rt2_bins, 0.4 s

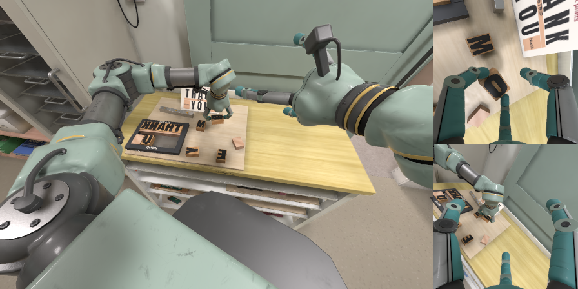R 413 81 379, 60 74 -29, 78 -63 0, 142, tips 0 -82 147, 71 41 147, -71 41 147. L 566 310 106, 34 24 -91, 74 53 42, 61, tips 0 37 146, 34 -22 147, -33 -21 148. Base. Camera 92 39 548, 55 32 -77, 50 -87 0

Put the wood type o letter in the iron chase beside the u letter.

0 128 128 128 128 128 128 0 128 128 128 128 128 128 128 128 128 89 164 128 129 128 186 174 128 128 128 127 130 127 129 130 127 128 128 128
